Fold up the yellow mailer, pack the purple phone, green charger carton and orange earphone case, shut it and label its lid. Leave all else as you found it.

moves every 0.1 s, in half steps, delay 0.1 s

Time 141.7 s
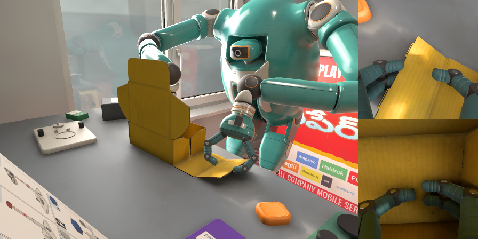C518 R484584441488598488431501573008t500488627i512512630m488514626e468508516 L527580387467581451408483535040t500529630i512472631m488471631e618534396

Lm500501499
Ri500501500 L491502511502498501500
hold
L492502509504500500500
L493500500520502498500m500502500
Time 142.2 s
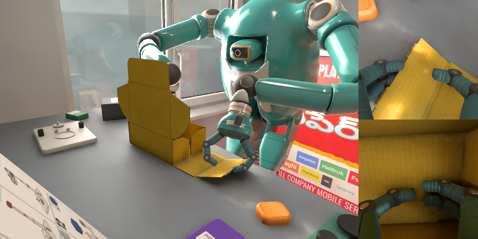C518 R484584441488598488431501573009t500488627i512513630m488514626e468508516 L527579387469581450407483532040t500529630i512472631m488471631e617535396

L495496493537504496500
L492486498549510496500
Ri500499500 L490480506553518496500i500507498m500501499
L487474514551528495500i500505499
L485470521546538497500i500503500
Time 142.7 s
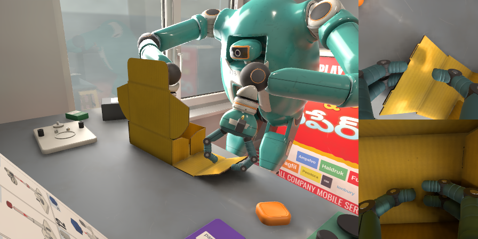C518 R484584441488598487431501573009t500488627i512513630m488514626e469508516 L527576388470595492410474535036t500529630i512478628m488473631e618528391

L483466525536546498500i500501501
L485460526525550501500i500499501m500499501
R501522503 L480454530513540501500i500498501
Ri500501500 L476450530505526499500i500497500
L472452532501520498500i500497500
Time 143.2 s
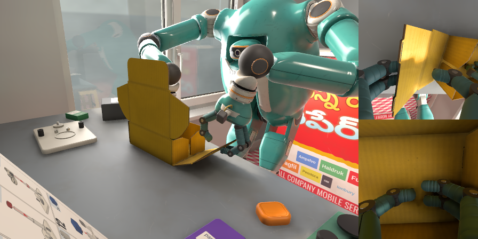C518 R484584441488598487431501573008t500488627i512512630m488514626e469508516 L522564397474594522428466560037t500529630i512476630m488472631e610522389

L471456534500516500500i500497500
L467460536500514500500i500498500
L465464540499512497500
L461470540496508495500i500499500e443490511
Ri500499500 L457476542492502493500m500500499
